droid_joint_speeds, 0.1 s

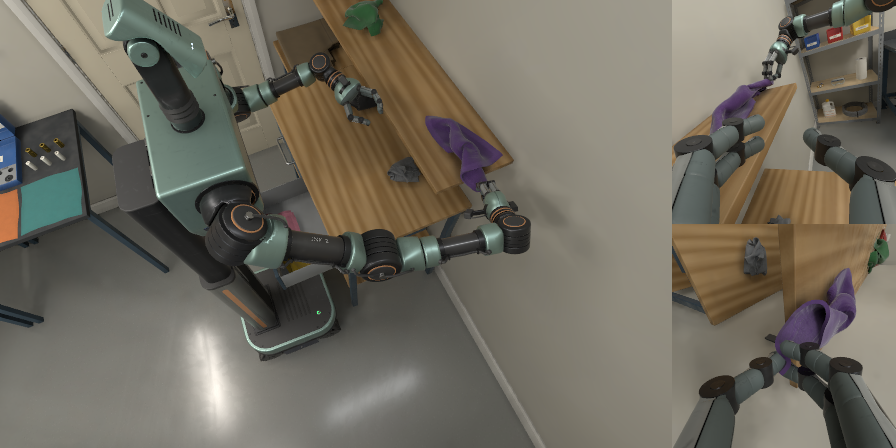R joints 52 15 42 65 -85 -93, 714 -203 1190, 29 79 -55, 0 57 82, 0, tips 0 -7 145, 12 4 146, -12 3 147. L joints 4 26 102 99 -67 -1, 523 150 1219, 37 -91 -17, -88 -29 -37, 36, tips 0 27 146, 12 -26 147, -12 -26 147. Torso joints 940. Base. Camera 183 -608 2148, 10 43 -90, 94 -35 -6

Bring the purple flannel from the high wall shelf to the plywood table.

[-0.01, -0.01, 0.06, 0.00, -0.01, 0.05, 0.86, 0.000, -0.063, 0.010, 0.000, 0.062, 0.007, 0.000, 0.065, 0.005, 0.00, 0.00, 0.00, 0.00, 0.00, 0.00, 0.71, 0.000, 0.000, 0.000, 0.000, 0.000, 0.000, 0.000, 0.000, 0.000, 0.000, 0.000, 0.000, 0.00]
